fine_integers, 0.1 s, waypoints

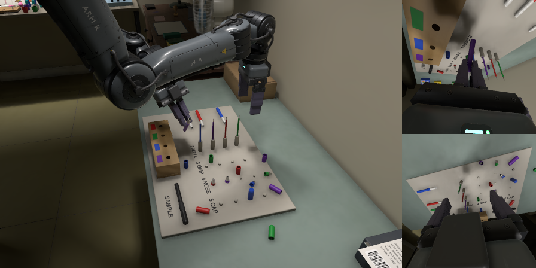R 462 -38 983, 0 0 -100, 0 -100 0, 94. L 283 20 899, 38 -39 -84, 89 40 21, 11. Base. Camera 176 -724 1409, 17 78 -60, 98 -20 0
46175,-3760,98334,-31410,-1,15,9400,28257,2001,89920,14559,21199,-1502,1075,0,0,0

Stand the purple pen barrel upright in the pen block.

46179,-3749,98353,-31416,-1,0,9400,23007,-4037,92584,11456,19311,-4560,18,-23,55,-1
